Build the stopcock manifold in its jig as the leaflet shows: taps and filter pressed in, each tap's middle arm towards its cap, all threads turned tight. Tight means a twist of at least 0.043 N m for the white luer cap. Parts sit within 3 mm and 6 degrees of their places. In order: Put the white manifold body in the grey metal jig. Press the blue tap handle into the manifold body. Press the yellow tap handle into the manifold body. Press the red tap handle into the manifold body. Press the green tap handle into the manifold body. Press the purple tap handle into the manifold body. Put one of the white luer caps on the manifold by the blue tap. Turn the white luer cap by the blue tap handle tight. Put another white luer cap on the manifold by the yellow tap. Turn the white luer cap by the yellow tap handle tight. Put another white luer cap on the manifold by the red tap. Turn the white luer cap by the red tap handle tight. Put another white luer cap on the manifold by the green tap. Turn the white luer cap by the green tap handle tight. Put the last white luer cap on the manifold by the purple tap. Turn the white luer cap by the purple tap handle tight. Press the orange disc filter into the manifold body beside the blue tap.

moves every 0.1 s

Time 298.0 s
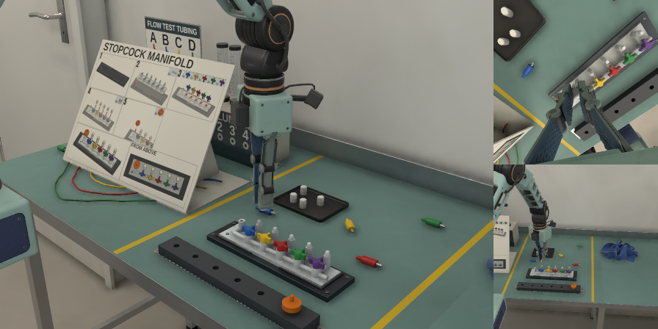C524 R501605463500600500541500409012e452474423

R496510496500473501500e514511476
R499508500500486501500e510509487
Re504503495
hold
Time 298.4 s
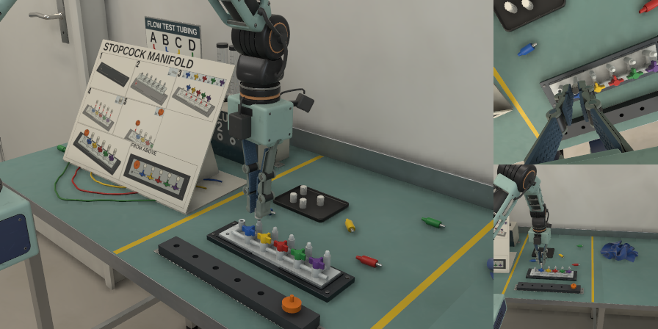C524 R500608462499600500563500423012e456477417

hold
R500501500500500500500
R500500500
R500500500
R501503500
R501507501e506505497
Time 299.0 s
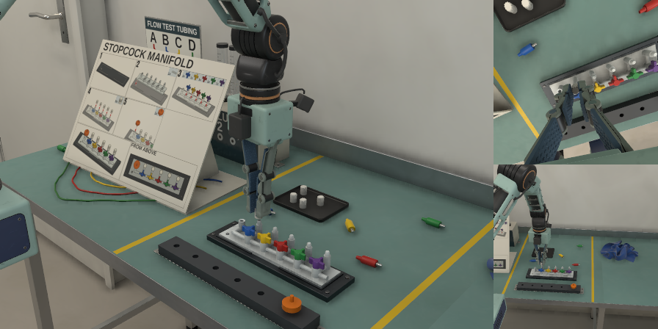C524 R500608462500600500563500422012e456477417

R501508501e507507495
R500507500e506506496
hold
R500503500
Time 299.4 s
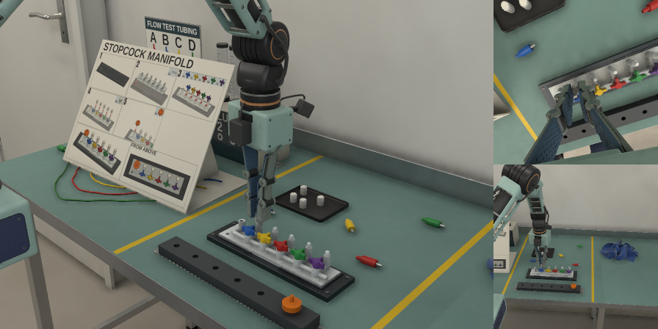C524 R500610463500600500563500422012e458479415

R500503500500500500500
hold
hold
R500504500500516500500e502503498
R500504500500533500500e500501502
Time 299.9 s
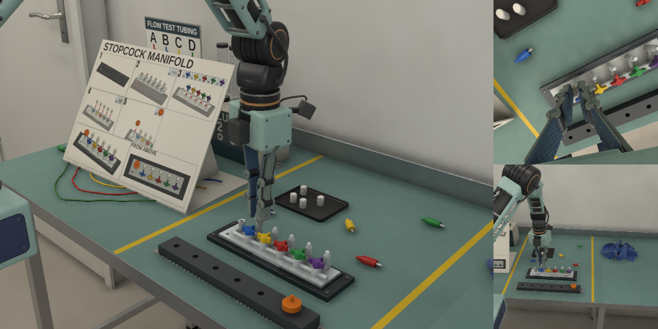C524 R500610463500600500550500413012e458480415

R500504499500544500500e497497511
R500504500499551500500e494494517
R500504500499555500500
R500504500499556500500
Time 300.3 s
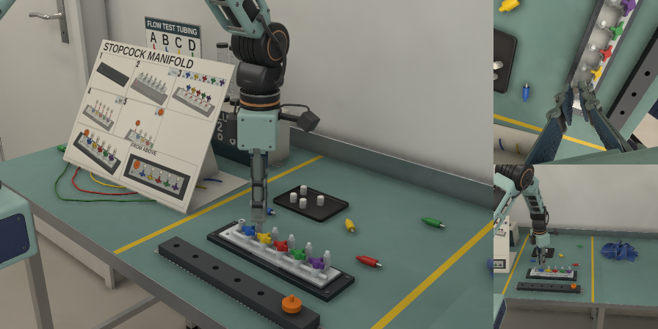C524 R500610463500600501478501402012e456477420

R500504499499555500500
R500504500499556500500
R500504499499556500500
R500504500499555500500
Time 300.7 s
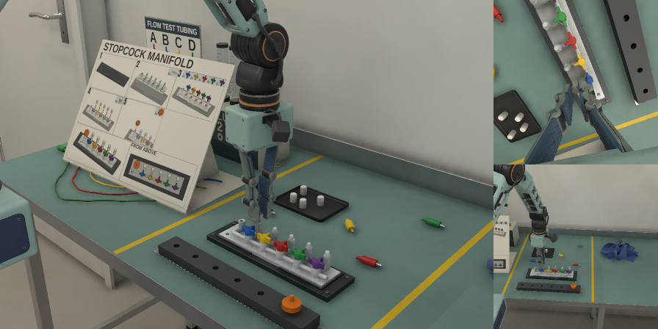C524 R500610463500600501414501449012e453475428

R500504499499556500500
R500504499499556500500
R500504499500556500500
R500504499500556500500
